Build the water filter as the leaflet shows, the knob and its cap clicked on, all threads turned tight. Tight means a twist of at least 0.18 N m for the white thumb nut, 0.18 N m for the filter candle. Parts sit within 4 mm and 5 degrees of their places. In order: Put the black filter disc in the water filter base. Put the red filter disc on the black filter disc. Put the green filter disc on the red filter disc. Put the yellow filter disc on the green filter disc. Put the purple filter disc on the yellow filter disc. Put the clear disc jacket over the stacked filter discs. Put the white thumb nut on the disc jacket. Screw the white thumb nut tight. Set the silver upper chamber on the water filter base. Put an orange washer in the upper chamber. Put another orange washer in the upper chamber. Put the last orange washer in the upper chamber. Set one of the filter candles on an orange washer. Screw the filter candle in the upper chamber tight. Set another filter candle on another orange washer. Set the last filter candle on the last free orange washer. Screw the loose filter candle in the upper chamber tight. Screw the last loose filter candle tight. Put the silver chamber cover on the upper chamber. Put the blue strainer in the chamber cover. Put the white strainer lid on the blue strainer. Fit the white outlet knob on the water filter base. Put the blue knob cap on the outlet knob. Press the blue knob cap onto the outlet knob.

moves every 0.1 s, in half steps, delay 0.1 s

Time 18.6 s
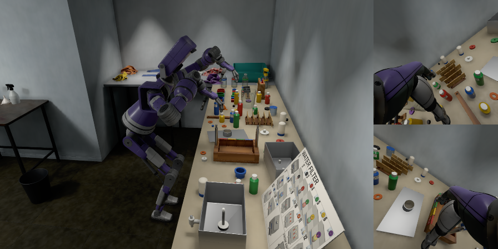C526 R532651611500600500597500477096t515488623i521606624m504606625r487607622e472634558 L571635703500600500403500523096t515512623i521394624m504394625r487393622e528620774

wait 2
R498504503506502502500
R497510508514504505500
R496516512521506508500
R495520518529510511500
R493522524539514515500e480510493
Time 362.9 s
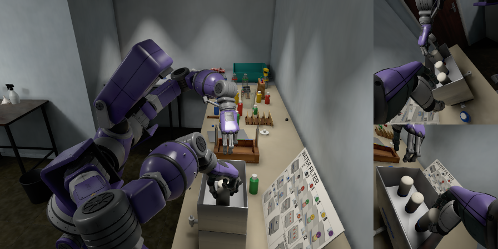C526 R521638409500600500594500534034t515523624i524573625m506572625r490543556e460590334 L532631467500600500483500599045t515484624i524423625m506423626r490460566e490588552

L507502529500434500500e472528534
L507502529500432500500e473520528
L505504531500432500500e479518520
L505502531500432500500e485514514
L505504531500432500500
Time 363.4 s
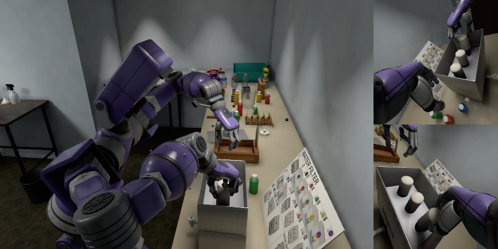C526 R521638409500600500594500534034t515523624i524573625m506572625r490543556e460590334 L533632475500600500428500570045t515484624i524423625m506423626r490460566e483594559

L504506525500436500500
L504512522500440500500
L504526515502462501500
L503540510502482501500
L499530504
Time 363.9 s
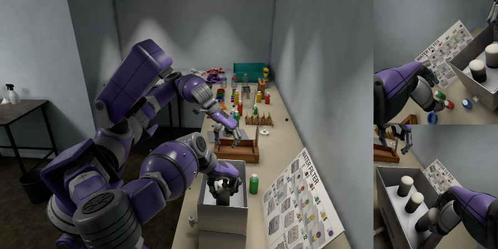C526 R521638409500600500594500534034t515523624i524573625m506572625r490543556e460590334 L534637480500600501406500535045t515484624i524423625m506423626r490460566e483595559

hold
hold
hold
hold
R500504500
R500508500
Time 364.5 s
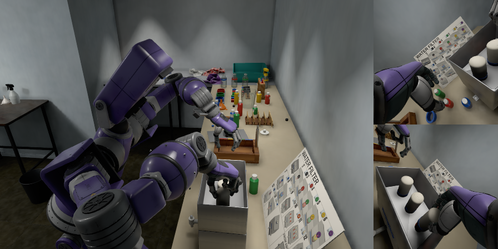C526 R521638409500600500594500534034t515523624i524573625m506572625r490543556e460590334 L534639480500600501406500534045t515484624i524423625m506423626r490460566e483595559

R500510500
R501510498
R500508500
R500506500
R500506500
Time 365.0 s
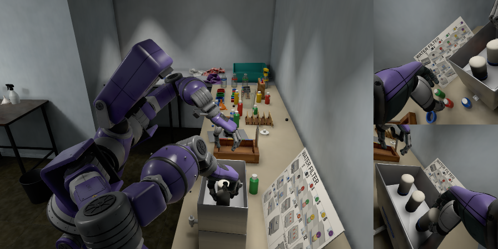C526 R521641409500600500594500534034t515523624i524573625m506572625r490543556e461591334 L534639480500600501406500534045t515484624i524423625m506423626r490460566e483595559

R500506500
R500506500
R500506500
R500508500
R500510500
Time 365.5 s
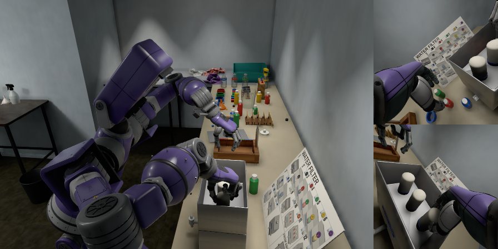C526 R521643409500600500594500534034t515523624i524573625m506572625r490543556e461592334 L534639480500600501406500534045t515484624i524423625m506423626r490460566e483595559

Rt502524493
hold
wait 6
R502500501500544500500
R502500501502586501500t502526492i498487497m500487496
R502500501500604500500e567458561
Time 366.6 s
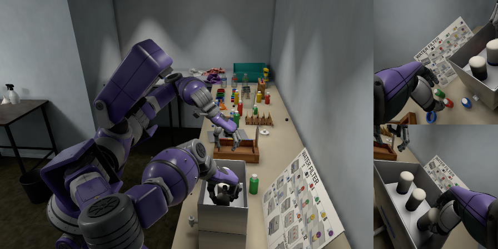C526 R521644409500600500599500513034t515523624i524572625m506572625r490543556e466590338 L534639480500600501406500534045t515484624i524423625m506423626r490460566e483595559

R502500501500610500500
R502500501500612500500e575462589
R503500500499608502500e563462591
R503500500497570500500
hold
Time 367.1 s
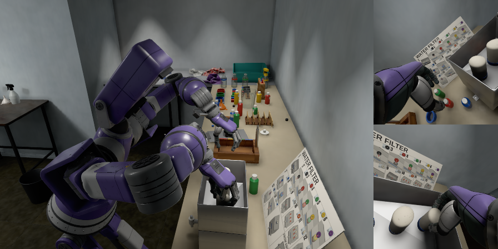C526 R521644409500600500568500426034t514523624i524572625m506572625r490543556e482580358 L534639480500600501406500534045t515484624i524423625m506423626r490460566e483595559

hold
hold
R500500500t503521495i499491498m499490497
R500500500500498500500t501508498i500496499m500496499
R500500500502494501500t500499500i500501500m500501500
R500500500502484501500t500499500i500501500
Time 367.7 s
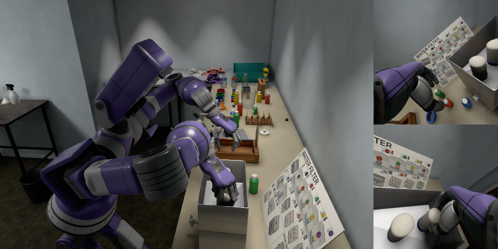C526 R521644409500600500565500424035t514522624i524572625m506572625r490543556e482580358 L534639480500600501406500534045t515484624i524423625m506423626r490460566e483595559

R500496500500448500500t500499500i500502500m500502500e468502458
R498490499500410500500t500498500i500502500m500502500
R498486496500392500500t500497500i500504500m500504500
R498488496500388500500i500502500e420538415
R500492497501394498500t500497500m500502500r500499502e426540431
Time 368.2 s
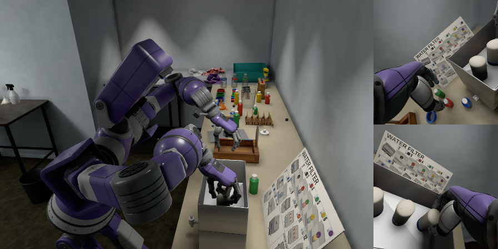C526 R521642409499600500598501481043t514518624i524576625m506577626r490543556e468586341 L534639480500600501406500534045t515484624i524423625m506423626r490460566e483595559

R500496500501398498500r500499505e441540449
R501500498501400498500t501499500m500499500r500497506
R503500500501404498500i499500500r500498506
R503500500500406500500r500499505
R503498500500408500500r500500504e522546500
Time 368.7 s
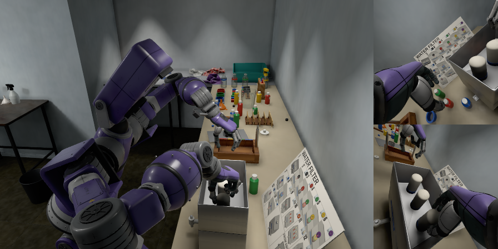C526 R521641408500600499574500567045t514516624i524577625m506577626r490540563e459595332 L534639480500600501406500534045t515484624i524423625m506423626r490460566e483595559

R501500498500406500500e538554512
R500502500500398500500
R500500500500392500500
R500506500500388500500
R502500501500388500500e579506565
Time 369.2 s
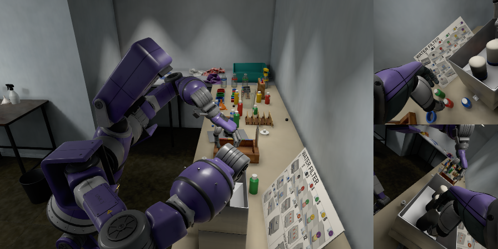C526 R521641408500600500491500600045t515516624i523577625m506577625r490540566e473606340 L534639480500600501406500534045t515484624i524423625m506423626r490460566e483595559

R502500501498386499500e578490574
R502500501498388499500
R500504500497388498500e561488577
R500510500497388498500e549462576
R500512500497386498500e536440571
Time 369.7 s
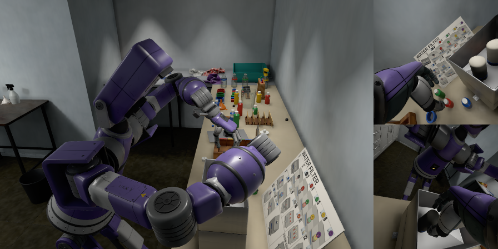C526 R521642409500600502410499543045t515516624i523577625m506577626r490540566e490603359 L534639480500600501406500534045t515484624i524423625m506423626r490460566e483595559

R500510500497396498500e522432562
R501508498496436499500e510452538
R500500497497476500500
R500500497
hold
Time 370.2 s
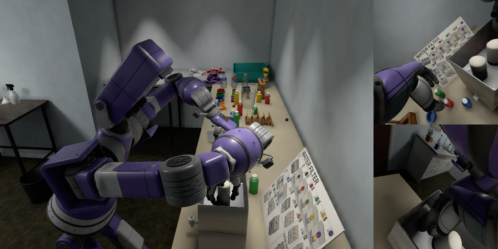C526 R521644408499600501401499483045t515516624i523577625m506577625r490540566e493593368 L534639480500600501406500534045t515484624i524423625m506423626r490460566e483595559

hold
hold
R500500500498502499500t500505500i500495500m500495500
R500500500498504499500e497488500
R500500500501512498500m500495500e493480500 Le500498500
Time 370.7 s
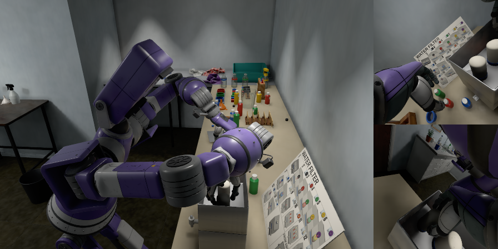C526 R521644408500600500401500485041t515518624i523574625m506575626r490540566e493592368 L534639480500600501406500534045t515484624i524423625m506423626r490460566e483595559

R500500500501526498500t500499500m500498500
R500502500500558500500t501509498i500496499m500495498r500500499e483500471
R501500498502590501500t503521496i499491498m500490497r500500497
R501500498502606501500t504529492i499487497m500487495
R500500497502612501500t503527493r500500497e449504426
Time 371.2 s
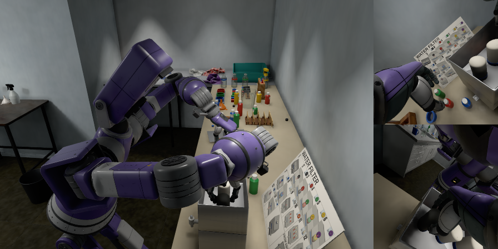C526 R521644409500600500406500535035t514521624i524572625m506572625r490540564e487592358 L534639480500600501406500534045t515484624i524423625m506423626r490460566e483595559

R498500499500612500500t503527493i498485497m499485495r500500497
R498500499500612500500e426490424
R500500497503610500500t504527492r500500497e424482435
R500500497503608500500r500501497
R498500499501612498500t504525492e418470453
